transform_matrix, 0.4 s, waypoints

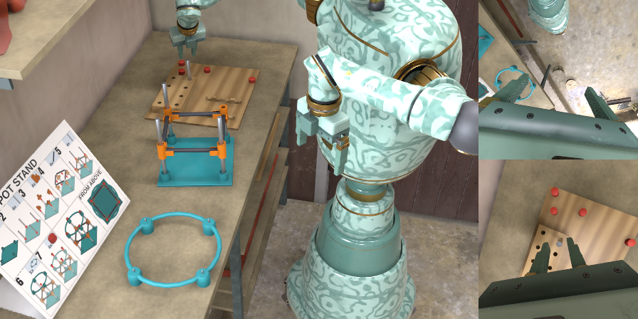R 345 -626 146, 0 -33 -94, -100 3 -1, 34. L 313 253 379, 0 0 -100, -23 97 0, 110. Base. Camera 807 1109 1228, -26 -71 -66, -93 37 -4
right matrix: -0.029 -1.000 -0.002 0.345 -0.942 0.028 -0.335 -0.626 0.335 -0.007 -0.942 0.146; gripper: 0.034
left matrix: -0.973 -0.229 0.004 0.313 -0.229 0.973 0.000 0.253 -0.004 -0.001 -1.000 0.379; gripper: 0.110
base: 0.000 0.000 0.000

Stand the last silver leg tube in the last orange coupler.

right matrix: -0.036 -0.999 -0.006 0.345 -0.941 0.036 -0.335 -0.625 0.335 -0.007 -0.942 0.104
base: 0.000 0.000 -0.001
